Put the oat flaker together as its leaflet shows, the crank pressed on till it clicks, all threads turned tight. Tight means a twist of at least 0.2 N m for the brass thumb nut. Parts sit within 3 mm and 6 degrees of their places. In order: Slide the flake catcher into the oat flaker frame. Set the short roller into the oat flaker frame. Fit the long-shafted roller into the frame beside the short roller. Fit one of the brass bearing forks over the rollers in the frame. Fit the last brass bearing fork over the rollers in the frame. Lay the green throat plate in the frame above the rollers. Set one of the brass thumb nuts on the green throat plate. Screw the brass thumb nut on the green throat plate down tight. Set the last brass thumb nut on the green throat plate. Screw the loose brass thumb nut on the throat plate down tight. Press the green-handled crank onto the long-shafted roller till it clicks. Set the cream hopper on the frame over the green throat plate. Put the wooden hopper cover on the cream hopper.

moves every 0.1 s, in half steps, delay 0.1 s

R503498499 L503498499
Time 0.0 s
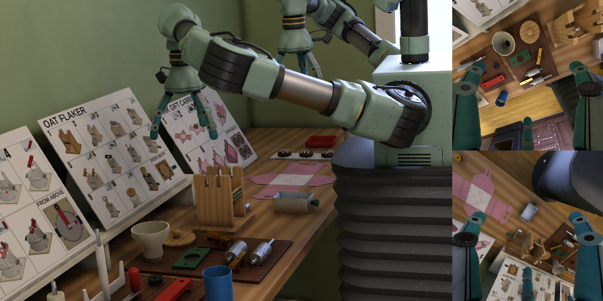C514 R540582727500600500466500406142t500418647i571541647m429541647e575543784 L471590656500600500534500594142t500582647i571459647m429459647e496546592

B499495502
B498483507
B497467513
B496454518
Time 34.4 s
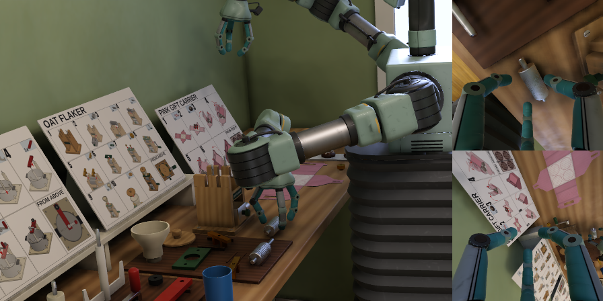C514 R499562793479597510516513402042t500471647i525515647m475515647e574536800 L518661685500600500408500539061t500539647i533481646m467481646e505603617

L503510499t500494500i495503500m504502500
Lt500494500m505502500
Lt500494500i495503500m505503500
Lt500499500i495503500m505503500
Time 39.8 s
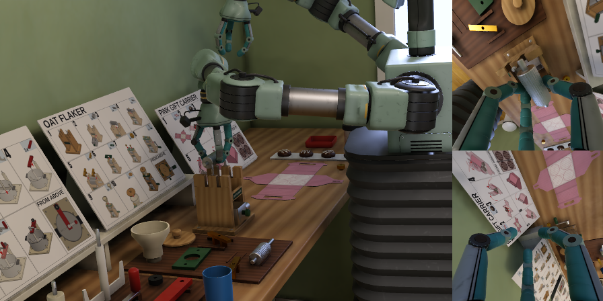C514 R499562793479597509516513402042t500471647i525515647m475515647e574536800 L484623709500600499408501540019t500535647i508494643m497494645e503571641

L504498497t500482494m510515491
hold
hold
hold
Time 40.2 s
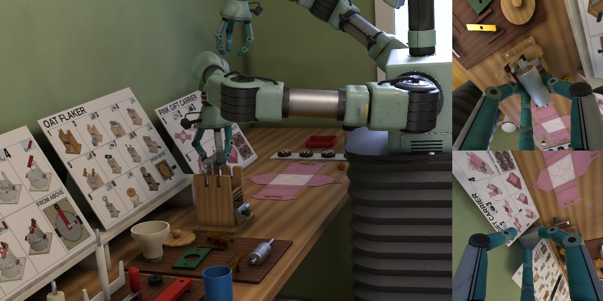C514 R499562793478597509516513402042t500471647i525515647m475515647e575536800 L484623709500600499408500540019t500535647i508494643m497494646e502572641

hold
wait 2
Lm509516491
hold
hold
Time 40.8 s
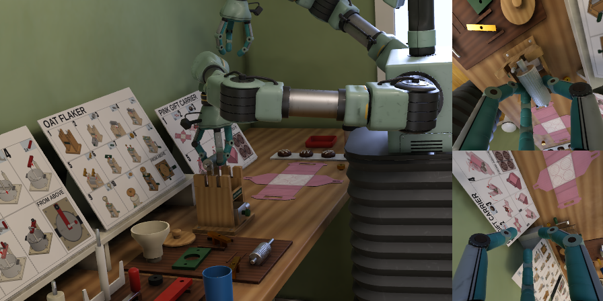C514 R499562793479597510516513402042t500471647i525515647m475515647e574536800 L484623709500600499408500540019t500535647i508494643m496494646e502572641

L501498498499500502500
L501500498
L501504498
L502504496
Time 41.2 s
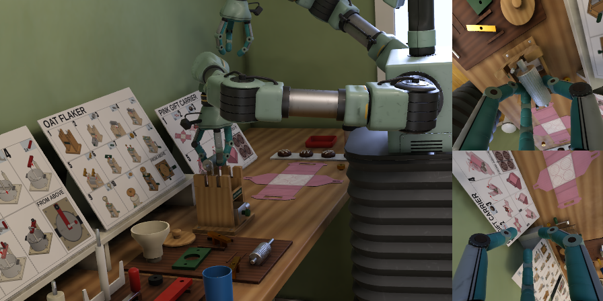C514 R499562793479597510516513402042t500471647i525515647m475515647e574536800 L484624709499600499408500540019t500535647i508494643m496494646e502572641

hold
Li489509492
hold
hold
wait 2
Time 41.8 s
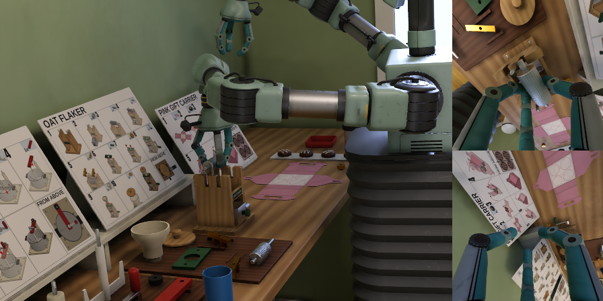C514 R499562793479597509516513402042t500471647i525515647m475515647e574536800 L484625708499600499408500540019t500535647i508494643m496494646e502573641

hold
L504496497500502500500
Li490510492m508516491
L504500497
L504504497
L504508497
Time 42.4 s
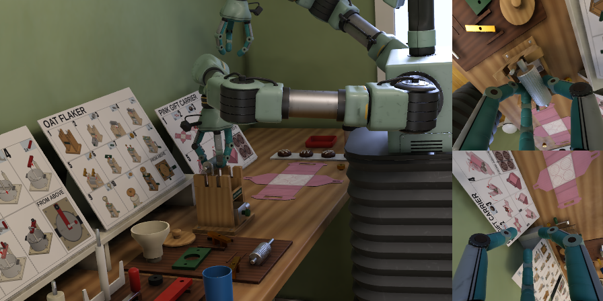C514 R499562793479597510516513402042t500471647i525515647m475515647e574536800 L484625708500600499409500541018t500536647i508494643m496495646e502573641

L502510496i489507492m516512487
L502510496
L502510496
L503510499
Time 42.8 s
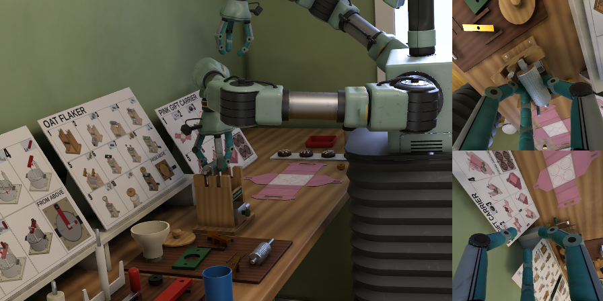C514 R499562793479597509516513402042t500471647i525515647m475515647e574536800 L484628708500600499409500541019t500535647i508494643m497494645e502574641

L503510499
L503510499
L502510496
L502510496m514513488
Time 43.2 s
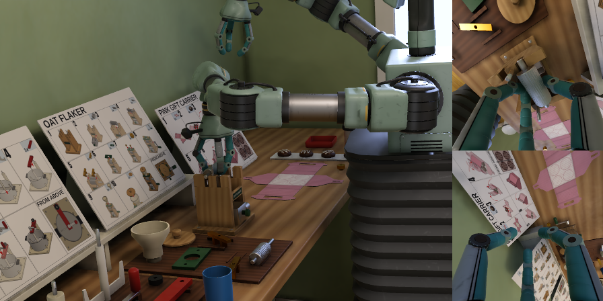C514 R499562793479597510516513402042t500471647i525515647m475515647e574536800 L484630709500600499409500541019t500535647i508494643m497494645e502576641

L502510496
L502510496
L504510497
L504510497
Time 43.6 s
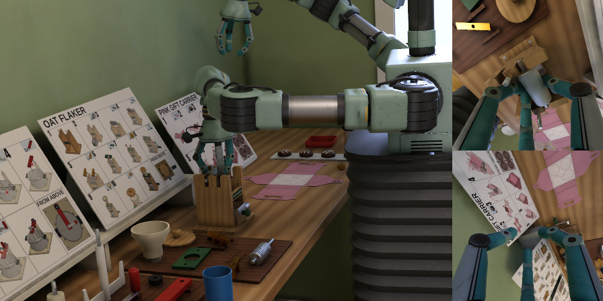C514 R499562793479597509516513402042t500471647i525515647m475515647e574536800 L484633708500600499409500540019t500535647i508494643m497494645e502578641

L504510497
L502510496
L502508496
hold
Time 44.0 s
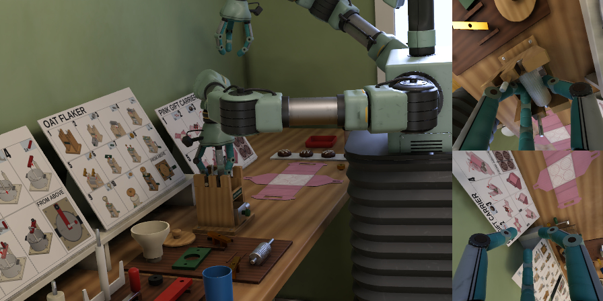C514 R499562793479597509516513402042t500471647i525515647m475515647e574536800 L484635709500600499409500541019t500535647i508494643m497494645e502579641

hold
Li489508493m514514488
L502498496502502501500
hold
hold
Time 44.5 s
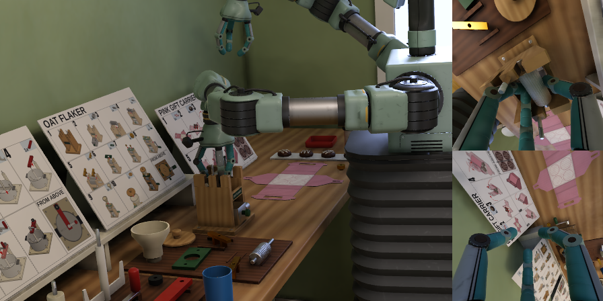C514 R499562793479597509516513402042t500471647i525515647m475515647e574536800 L484636709500600499409500541018t500536647i508494643m497494645e502580641

L502500496500500500500t500486496i492506495m511510492
L502498496t500495499i497502499m504504498
L502494496t500501500i501500500m499500500
L502488496t500502500i502499500m498499500
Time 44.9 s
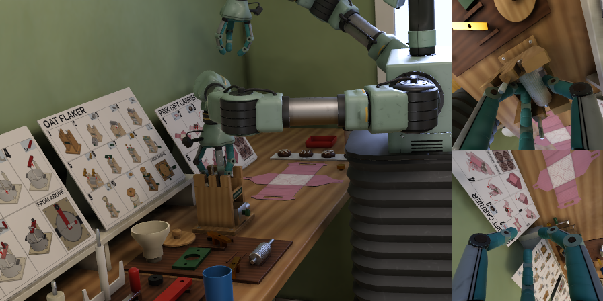C514 R499562793479597509516513402042t500471647i525515647m475515647e574536800 L484635709500600498409500541020t500536647i508494644m496494646e502580641

L502476496t500503500i503498500m497499500
L502466496t500503500i504498500m497498499
L504458497t500512500i521489502m480491500
L503458499t500509499i521489502m474488500
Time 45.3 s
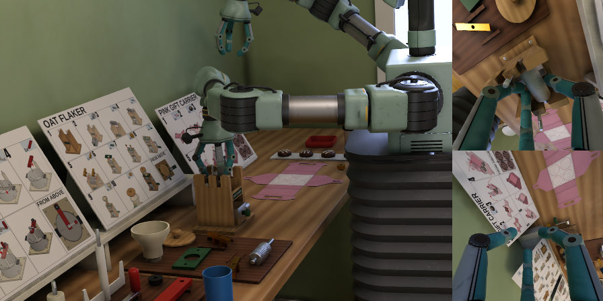C514 R499562793479597510516513402042t500471647i525515647m475515647e574536800 L484631708500600498409500541033t500542647i514490644m490491646e502577641

L503464499t500504500i518491502
L503472499t500497500
Lt500494500m495498500
Lt500493500
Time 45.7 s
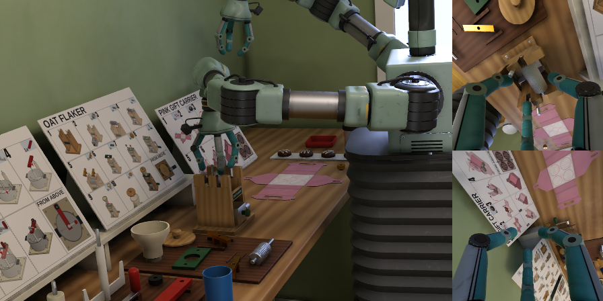C514 R499562793478597509516513402042t500471647i525515647m475515647e574536800 L484627709500600498409500541063t500546647i531482646m469481646e502574641

Lt500493500
hold
Lt500498500
hold
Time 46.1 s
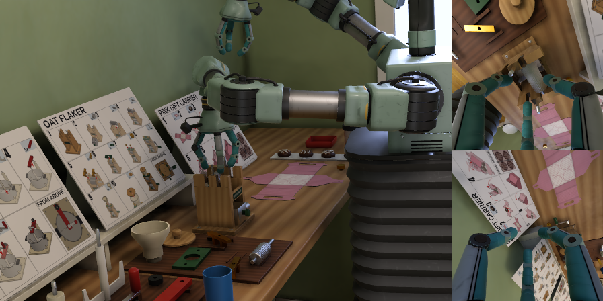C514 R499562793479597509516513402042t500471647i525515647m475515647e574536800 L484626709500600498409500541059t500538647i532481646m468481646e502573641

L503490495
L504478493501498503500
L508460479t500503500i504498501m497498501
L515440460502500505500
L523436434504500506500
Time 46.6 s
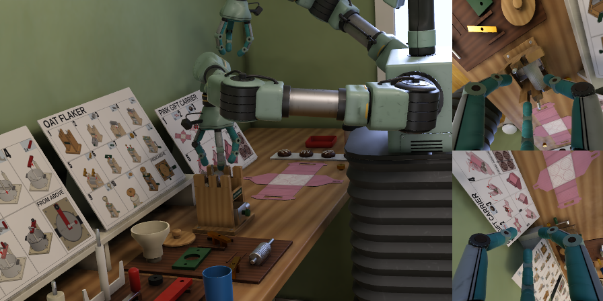C514 R499562793479597509516513402042t500471647i525515647m475515647e574536800 L485621706498600499409499540063t500540647i534480647m466480647e502570639

L533446409505500507500
L540470390505500507500e505500385
L544494379505500507500e509520376
L545514375504500506500
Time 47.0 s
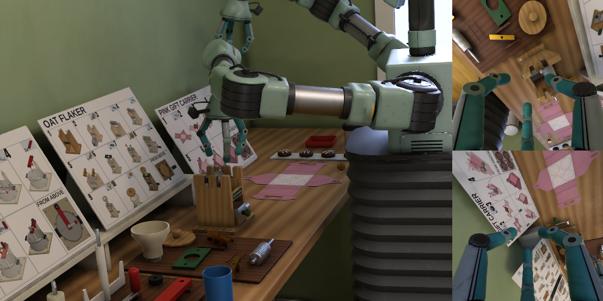C514 R499562793479597509516513402042t500471647i525515647m475515647e574535800 L490615691493600502409493541065t500541647i536479647m465479647e503568620

L544530377504500506500
L545542380502500505500
L544548383502500505500
L543556385502500505500
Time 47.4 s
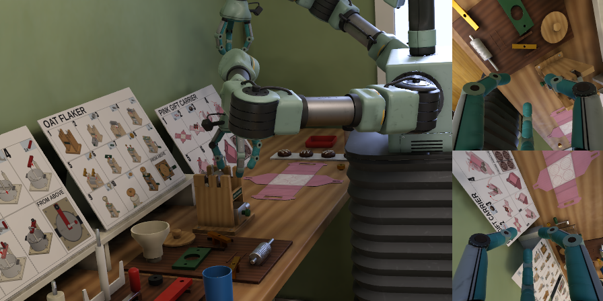C514 R499562793479597510516513402042t500471647i525515647m475515647e574536800 L497621671489599504409489540066t500541647i536479647m465479647e508574599

L542562387502500505500
L540568390504500506500
L538574394504500506500
L536580404504500506500
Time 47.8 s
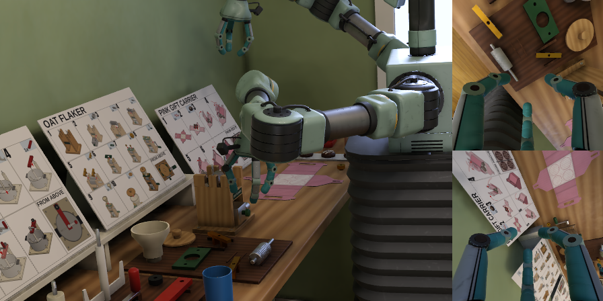C514 R499562793479597510516513402042t500471647i525515647m475515647e574536800 L503631654486599506410485540066t500541647i536479647m465479647e515580584

L533584414502500505500
L528578434502500505500
L520564454
L513542473
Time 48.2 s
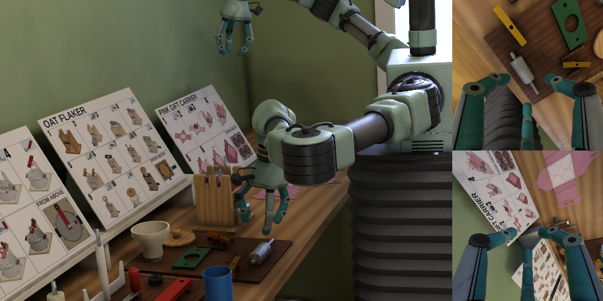C514 R499562792479597510516513402042t500471647i525515647m475515647e574536800 L508646640483598507410481540066t500541647i536479647m465479647e530589566

L506522487
hold
hold
hold
